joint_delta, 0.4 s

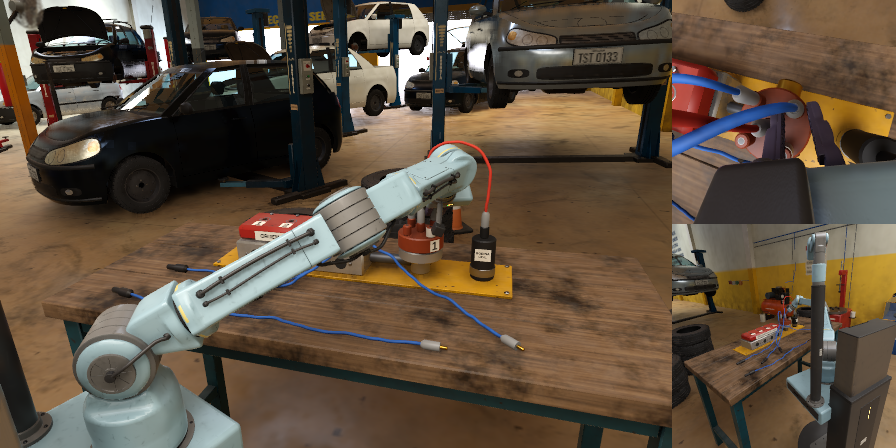R joints 42 64 66 50 -40 69 -71, 781 -146 166, 50 50 -70, 71 -71 0, 23. Torso joints 482. Base. Camera -201 -666 529, 72 61 -33, 63 -78 -5

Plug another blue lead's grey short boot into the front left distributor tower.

R515481490508492529484500 B500500500
